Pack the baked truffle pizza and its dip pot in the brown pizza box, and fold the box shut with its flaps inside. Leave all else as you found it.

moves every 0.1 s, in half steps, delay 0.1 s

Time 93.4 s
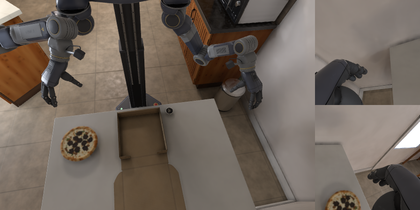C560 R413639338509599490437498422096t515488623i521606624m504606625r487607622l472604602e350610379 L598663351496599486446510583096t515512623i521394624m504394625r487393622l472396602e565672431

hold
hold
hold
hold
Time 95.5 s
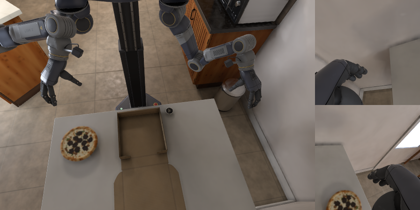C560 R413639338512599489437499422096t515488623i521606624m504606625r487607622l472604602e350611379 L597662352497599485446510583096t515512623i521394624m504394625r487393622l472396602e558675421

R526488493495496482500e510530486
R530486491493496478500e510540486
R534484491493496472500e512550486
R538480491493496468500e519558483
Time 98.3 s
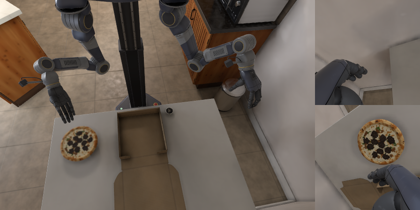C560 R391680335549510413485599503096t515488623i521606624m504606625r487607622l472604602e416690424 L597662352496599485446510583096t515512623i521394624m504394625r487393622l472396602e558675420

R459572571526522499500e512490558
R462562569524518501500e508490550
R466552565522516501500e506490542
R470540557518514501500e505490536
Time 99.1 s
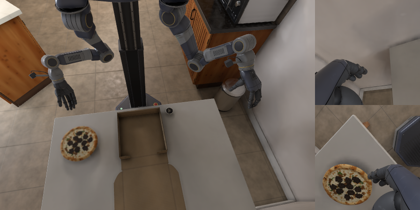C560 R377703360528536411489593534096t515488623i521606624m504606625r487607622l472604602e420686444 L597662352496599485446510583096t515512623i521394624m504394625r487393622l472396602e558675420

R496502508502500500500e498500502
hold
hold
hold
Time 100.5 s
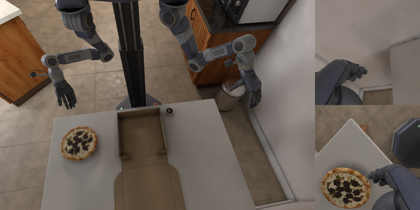C560 R376704361527537411489593536096t515489623i521605625m504606625r487606622l472604603e420686445 L597663352497599485445510583096t515511623i521395625m504395625r487394622l472396603e558675420

R498514502t500513500i500488500m500488500r500488500l501491504 L460552507486466492500t500497500i500502500m500502500
R498516502t500512500i500489500m500488500r500488500l501490503 L446572508482452489500t500497500i500501500m500501500r500503500l500502501
R498520502t500504500i500501500m500497500r500494500l500493502 L438584508478444489500t500482501i500511501m500507500
R498526502t500511500i500495500m500497500r500493500l500493501 L436586508478444487500t500498500i500502500m500503500r500503500l500498499
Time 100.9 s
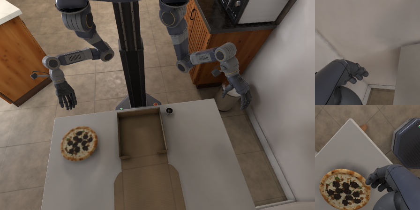C560 R376707361527537411489593536069t515505624i521588626m504590625r488590622l473592608e421685446 L590674353506597476428521566087t515503625i521402626m504400625r487401622l472401605e539686427

R500532502t500503500i500497500m500497500r500497500 L434586510482454487500t500494500i500503500m500502500r500501500l500501501
R502536502t500504500i500497500m500495500r500497500 L432586512484468489500t500508499i500497499
R502538502m500499500 L432582512492498494500m500501500
R500538502t501514499i500493500m500497500r500499500 L430578511502530498500
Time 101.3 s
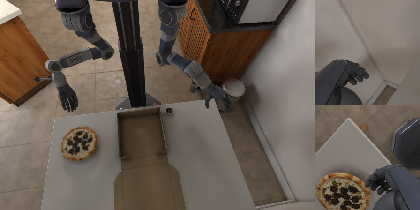C560 R376714361528537411489593536059t515511624i521584626m504585625r488584622l473585609e421684449 L576692354524591468413535534075t515495625i521407626m504404625r488404622l472403606e510690444

R500538502t499500500i500497500m500498500 L427576513510550500500
R500540502t500507499i500496499m500496499 L425574515512560502500
R502542502t499493500i500502500m500499500 L425572513512562502500t500501500
R502540500t500495500 L426572511512564500500
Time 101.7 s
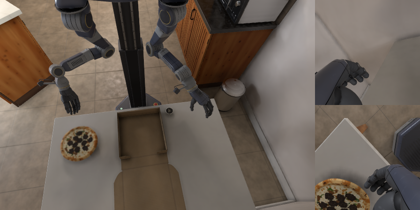C560 R376723361528537411489593536051t515516624i521581626m504582625r488583622l473585609e421684450 L559710356513593466429532562081t515501625i521405625m504405625r488404622l472404607e496685458

R502538500 L426572511514564500500
R502536500 L426572511514564502500
R502536502 L426572511512564502500
R500534502 L427570513512564504500
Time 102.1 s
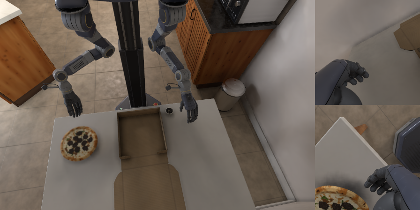C560 R376732361528537411489593536056t515512624i521583626m504582625r488583622l473585609e421683451 L542726359497596474466524591081t515501625i521405625m504405625r488404622l472404607e501683466

R500530500 L441556528514556508500
R500526500 L460540545515548515500
R500520502 L486518566517536525500
R500514502 L505502580519524529500
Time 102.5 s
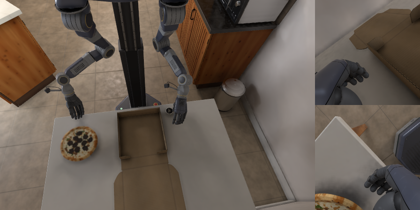C560 R376739361528537411489593536056t515512624i521583626m504582625r488583622l473585609e421684450 L528739366483598488506513599081t515501625i521405625m504405625r488404622l472404607e507684466

R500512500 L511494570515514525500
R500510500 L510494546511510516500
R500506502 L505498524
R500502500
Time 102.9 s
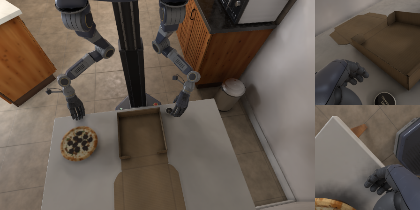C560 R376742361528537411489593536056t515512624i521583626m504582625r488583622l473585609e421684450 L529738380465594502518505598081t515501625i521405625m504405625r488404622l472404607e507685463

L500500502
hold
Rt500505500i500496500m500496500r500496500l500496500
R502502492m500495500r500495500l500495500
R507504480t500505500i500495500m500495500r500495500l500495500
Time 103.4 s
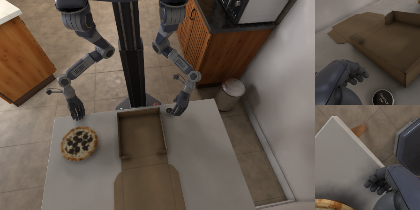C560 R376742360528537411489593536055t515512624i521582626m504582625r488582622l473584609e421684450 L529738381465594503519504598081t515501625i521405625m504405625r488404622l472404607e507685463

R511508464t500504500i500495500m500495500r500495500l500495500
R514510454t500504500i500494500m500495500r500495500l500495500
R516510451t500504500i500494500m500495500r500495500l500495500
R514510454500502500500t500504500i500493500m500495500r500495500l500495500
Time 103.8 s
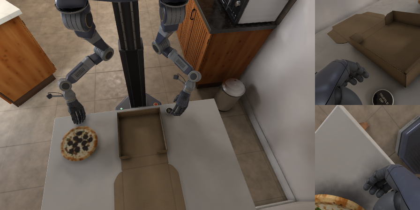C560 R378744353528537411489593536042t515518624i521575626m504575625r488576622l473577609e420686446 L529738381465594503519504598081t515501625i521405625m504405625r488404622l472404607e507685463

R511506466t500504500i500493500m500495500r500495500l500495500
R507502478t500504500i500493500m500495500r500495500l500495500
Rt500504500i500493500m500495500r500495500l500495500
R500500500t500504500i500493500m500495500r500495500l500495500
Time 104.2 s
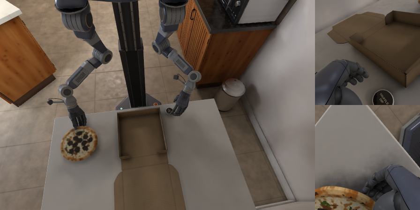C560 R381745345527537411489593536030t515523624i521567626m504569625r488569622l472571609e418687441 L529738381465594503519504598081t515501625i521405625m504405625r488404622l472404607e507685463

Rt500505500i500493500m500495500r500495500l500495500
R500500502t500505500i500493500m500495500r500495500l500495500
Rt500505500i500493500m500495500r500495500l500495500
Rt500505500i500492499m500495500r500494500l500495500
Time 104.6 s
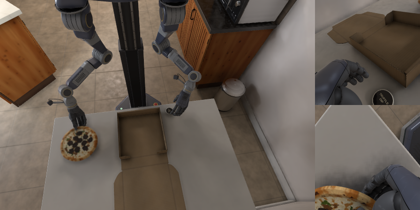C560 R381745345527537411489593536018t515528624i521559626m504562625r488563622l472564609e418687441 L529738381465594503519504598081t515501625i521405625m504405625r488404622l472404607e507685463

Rt500505500i500492499m500495500r500494500l500495500
Rt500506500i500492498m500495500r500494500l500495500
Rt500507500i500492498m500495500r500494500l500495500
Rt500504499i499496499m500494500r500494499l500495500
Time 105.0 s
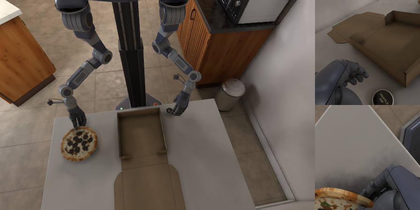C560 R381745345527537411489593536011t515529625i522554627m504556626r488557622l472558609e418687441 L529738381465594503519504598081t515501625i521405625m504405625r488404622l472404607e507685463

R500492500498500500500i499497499m500494500r500493499l500494500
R500484500494500498500m500493499r500493499l500494500
R502472500488500496500t500510498i500495499m500498499
R502462498484500495500t500517497i500493498m500498498
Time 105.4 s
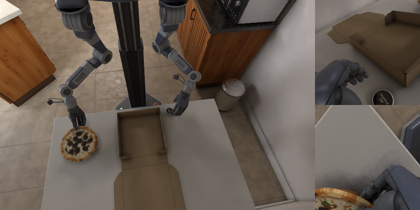C560 R381744345527536411490593534010t515527626i521552626m504552627r487550622l472551610e418687442 L529738381465594503519504598081t515501625i521405625m504405625r488404622l472404607e507685463

R500454496482500495500t501522494i499491496m500497497
R500448494482500493500t501523493i498489496m500495497
R502442490480500493500
R504438486480500495500m501495498
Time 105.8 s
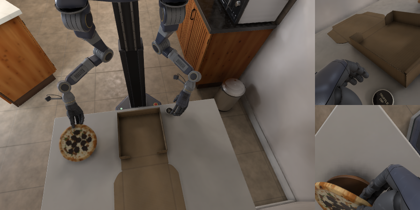C560 R381734343528523407494597522006t516531626i521552626m504552625r487548622l472549609e419686444 L529738381465594503519504598081t515501625i521405625m504405625r488404622l472404607e507685463

R507434482482500495500e498496508
R509428480482500493500i500489496
R507422480484500495500
R505418480488500498500
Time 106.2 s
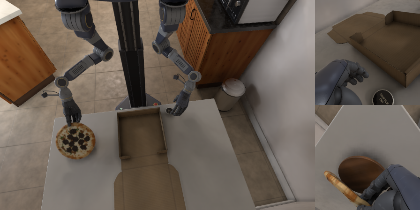C560 R383719339529509405498600509005t516531625i520551626m504552626r487548622l472549609e419685446 L529738381465594503519504598081t515501625i521405625m504405625r488404622l472404607e507685463

R507416482490498498500
R505420484492500498500
R502438488494500498500
R502460494
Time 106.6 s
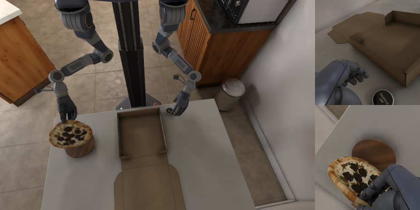C560 R384701335529502404499600502005t516531625i521551626m504552626r487548622l472549609e419687442 L529738381465594503519504598081t515501625i521405625m504405625r488404622l472404607e507685463

R502480498
hold
hold
R500500502498500500500
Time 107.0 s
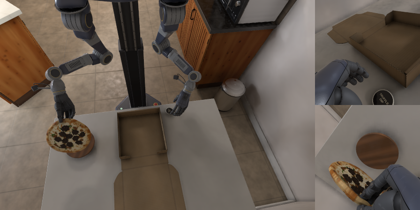C560 R384695334529501404500600501005t516531625i521551626m504552626r487548622l472549609e419687440 L529738381465594503519504598081t515501625i521405625m504405625r488404622l472404607e507685463

hold
hold
hold
hold
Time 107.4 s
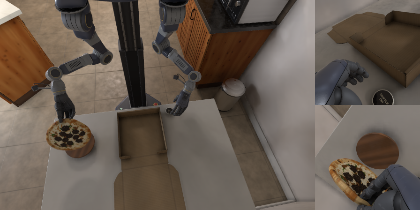C560 R384696334529500404500600500005t516531625i521550626m504552625r487548622l472549609e419687440 L529738381465594503519504598081t515501625i521405625m504405625r488404622l472404607e507685463

hold
hold
hold
hold
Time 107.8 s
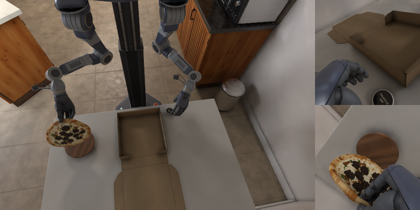C560 R384696334529500404500600500005t516531625i521550626m504551625r487548622l472549609e419687440 L529738381465594503519504598081t515501625i521405625m504405625r488404622l472404607e507685463

R514498502498496498500
R532498505498492498500
R558498506500488500500
R580498507500482500500
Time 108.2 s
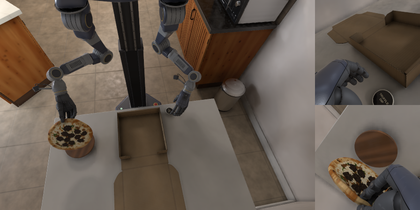C560 R387696334532500405500600500005t516531625i521550626m504551625r487548622l472549609e419687442 L529738381465594503519504598081t515501625i521405625m504405625r488404622l472404607e507685463

R590498507498478500500
R594498507498478500500
R596498507500478500500
R596498507500478500500
